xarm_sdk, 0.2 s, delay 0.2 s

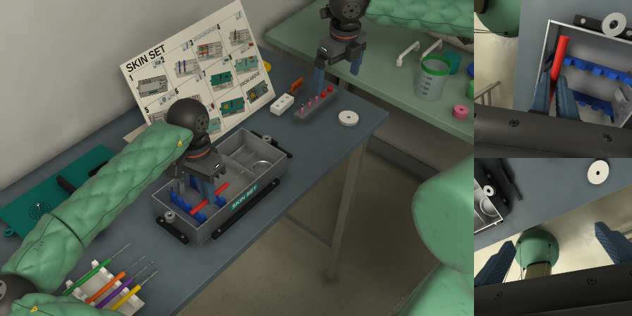R 679 -356 239, 0 0 -100, 0 -100 0, 110. L 660 37 94, -25 -4 -97, 95 19 -26, 10. Camera -65 519 1099, 56 -43 -71, -60 -80 1
right.set_servo_cartesian([678.8, -355.6, 238.6, -179.9, 0.2, 0.0])
right.set_gripper_position(850)
left.set_servo_cartesian([660.5, 36.6, 94.3, -165.2, -0.3, 101.2])
left.set_gripper_position(73)

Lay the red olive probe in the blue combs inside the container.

right.set_servo_cartesian([678.2, -354.7, 239.1, -180.0, 0.1, 0.0])
left.set_servo_cartesian([660.7, 17.7, 62.4, -165.1, -0.1, 101.2])
left.set_gripper_position(53)
